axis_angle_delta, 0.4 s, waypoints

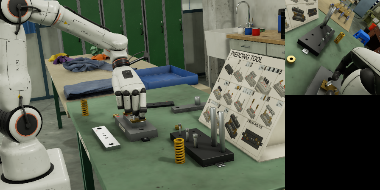R 465 36 61, 2 1 -100, 1 -100 -1, 15, tips 24 40 155, 24 91 157, 10 63 94, -14 58 83, -31 58 75. Base. Camera 128 -1206 469, 27 93 -24, 95 -30 -9

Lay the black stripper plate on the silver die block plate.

position: -0.1 0.0 4.2; gripper: 1.9; thumb: 0.0 -0.3 -0.1; index: 0.0 0.5 -0.1; middle: 0.0 -0.1 1.1; ring: 0.0 -0.1 0.8; little: 0.1 -0.3 0.7
base: 0.0 0.0 0.0
